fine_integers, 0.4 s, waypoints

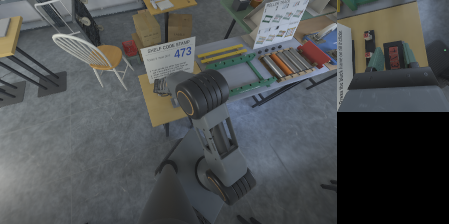R 347 362 920, 66 -44 -61, -54 -84 1, 47. Base. Camera -16 202 1524, 29 23 -93, 62 -78 0
34720,36203,91972,25037,-7329,12246,4677,0,0,0

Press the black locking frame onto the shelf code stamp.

34704,36199,90951,25038,-7325,12249,3597,2,1,-2
